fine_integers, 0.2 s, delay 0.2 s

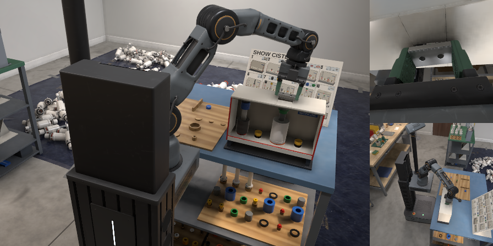R 387 -351 253, -16 8 -98, -4 -100 -7, 59. Base. Camera -730 -365 701, 83 29 -48, 35 -94 3
38662,-35144,25268,-30551,489,2428,5879,0,0,0

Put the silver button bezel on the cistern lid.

38387,-35057,24891,-31364,505,424,4801,-1,-3,3
